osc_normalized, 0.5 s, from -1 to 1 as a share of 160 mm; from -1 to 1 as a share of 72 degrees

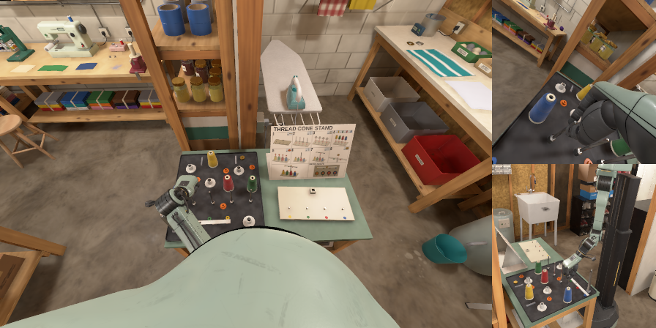R 447 349 947, 8 2 -100, 99 15 8, 0, tips 19 44 149, 22 65 151, 8 52 82, -14 49 73. Base. Head 12 54. Camera 101 14 1747, 57 12 -81, 20 -98 0

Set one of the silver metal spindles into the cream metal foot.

[-0.006, -0.025, 0.145, 0.000, 0.000, 0.000, 0.99, -0.001, -0.006, -0.001, 0.000, 0.000, 0.000, 0.000, 0.007, -0.027, 0.000, 0.010, -0.025, 0.000, 0.000, 0.000, 0.000, 0.000]
